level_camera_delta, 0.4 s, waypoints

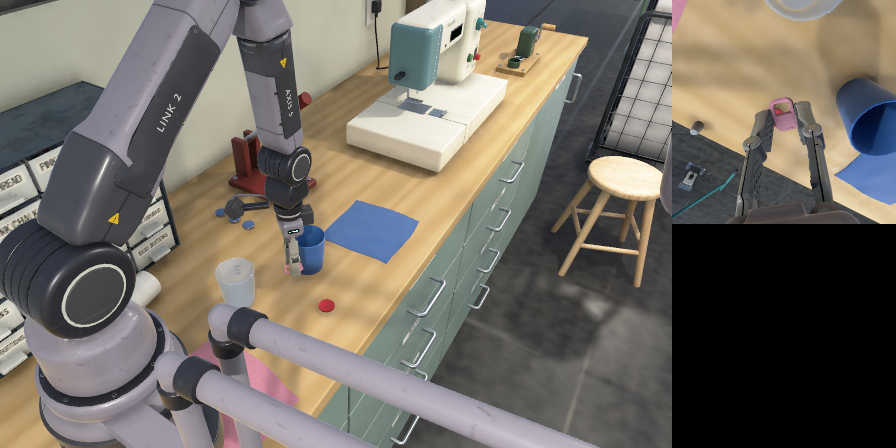R -77 582 612, 0 100 -1, -32 0 95, 19. Camera 684, 0 63 78, 100 0 0

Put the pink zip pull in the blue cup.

R520487599500500500496
